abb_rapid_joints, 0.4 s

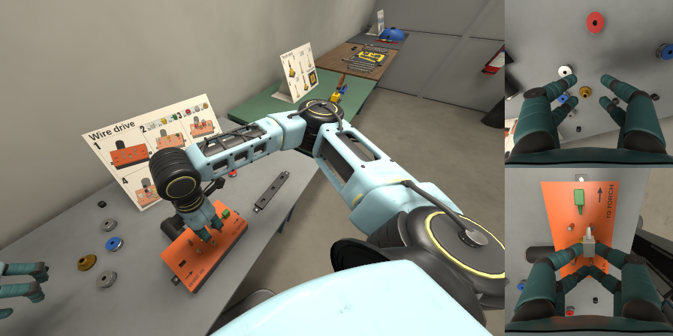R joints 88 23 -89 118 89 -92 -109, 338 -13 140, 0 -1 -100, -92 -40 1, 10, tips 19 -13 130, 19 13 130, -19 6 127, -19 -5 127. L joints 70 87 -67 125 90 -92 -53, 373 349 152, 0 0 -100, 0 100 0, 32, tips 19 24 131, 19 -24 131, -19 -24 131, -19 24 131. Torso joints 755. Base. Camera 123 -36 573, 58 -32 -75, -48 -88 0
T_ROB_R: MoveAbsJ [88.4,23.0,-89.0,117.9,89.0,-91.6,-108.9], vmax, fine, tool0;
T_ROB_R: g_MoveTo 9.8;
T_ROB_R: Set_thumb [18.6,-12.9,129.9];
T_ROB_R: Set_index [18.6,13.1,130.3];
T_ROB_R: Set_middle [-18.6,5.6,127.0];
T_ROB_R: Set_ring [-18.6,-5.2,127.2];
T_ROB_L: MoveAbsJ [69.8,87.4,-67.3,124.7,90.3,-92.4,-52.9], vmax, fine, tool0;
T_ROB_L: g_MoveTo 31.6;
T_ROB_L: Set_thumb [18.6,23.8,131.4];
T_ROB_L: Set_index [18.6,-24.0,131.0];
T_ROB_L: Set_middle [-18.6,-24.1,131.0];
T_ROB_L: Set_ring [-18.6,24.1,131.0];
Set_torso [754.6];
Set_base [0.0,0.0,0.0];

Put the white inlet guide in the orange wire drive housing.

T_ROB_R: MoveAbsJ [86.5,1.5,-91.2,104.3,86.2,-89.7,-100.4], vmax, fine, tool0;
T_ROB_R: g_MoveTo 0.0;
T_ROB_R: Set_thumb [18.6,2.0,122.7];
T_ROB_R: Set_index [18.6,-11.9,117.6];
T_ROB_R: Set_middle [-18.6,-9.3,118.5];
T_ROB_R: Set_ring [-18.6,9.4,118.6];
T_ROB_L: MoveAbsJ [69.5,87.4,-67.6,124.8,90.1,-92.0,-52.8], vmax, fine, tool0;
T_ROB_L: g_MoveTo 31.9;
T_ROB_L: Set_thumb [18.6,23.8,131.5];
T_ROB_L: Set_index [18.6,-24.5,131.6];
T_ROB_L: Set_middle [-18.6,-24.5,131.6];
T_ROB_L: Set_ring [-18.6,24.6,131.6];
Set_torso [757.3];
Set_base [-0.1,0.1,0.0];
